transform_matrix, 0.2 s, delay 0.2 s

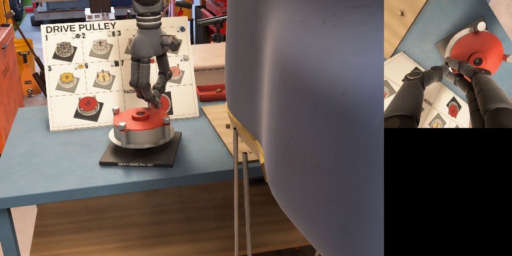R 654 181 119, 0 0 -100, -58 82 0, 0, tips 0 -9 175, 15 10 178, -15 3 176. Camera -428 410 534, 87 -26 -42, -30 -95 -2
matrix: -0.818 -0.576 0.000 0.654 -0.576 0.818 -0.002 0.181 0.001 -0.002 -1.000 0.119; gripper: 0.000; thumb: 0.000 -0.009 0.175; index: 0.015 0.010 0.178; middle: -0.015 0.003 0.176

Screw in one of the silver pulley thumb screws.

matrix: -0.980 0.201 -0.008 0.655 0.201 0.980 -0.005 0.175 0.007 -0.007 -1.000 0.117; thumb: 0.000 0.001 0.171; index: 0.015 0.001 0.174; middle: -0.015 0.000 0.174
